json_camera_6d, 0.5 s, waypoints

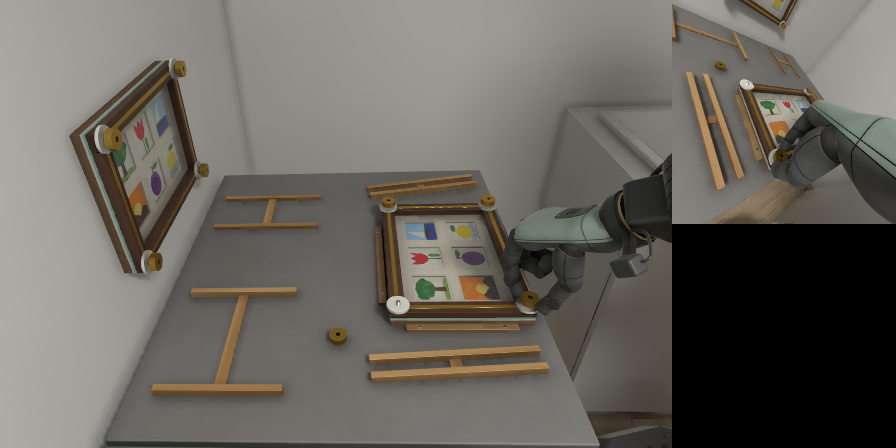R 274 98 658, 3 80 59, -62 -46 64, 11, tips 20 36 149, 21 78 150, 8 54 84, -14 50 75. Base. Camera 1306, -4 -81 -58
{"arm": {"position": [0.274, 0.098, 0.658], "rotation": [-0.787, 0.383, -0.483, -0.616, -0.456, 0.643], "gripper": 0.011, "thumb": [0.020, 0.036, 0.149], "index": [0.021, 0.078, 0.150], "middle": [0.008, 0.054, 0.084], "ring": [-0.014, 0.050, 0.075]}, "base": [0.000, 0.000, 0.000]}

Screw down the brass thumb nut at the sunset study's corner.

{"arm": {"position": [0.274, 0.098, 0.658], "rotation": [-0.788, 0.383, -0.483, -0.616, -0.456, 0.643], "gripper": 0.001, "thumb": [0.003, 0.043, 0.149], "index": [0.038, 0.071, 0.150], "middle": [0.008, 0.054, 0.083], "ring": [-0.014, 0.050, 0.074]}, "base": [0.000, 0.000, 0.000]}
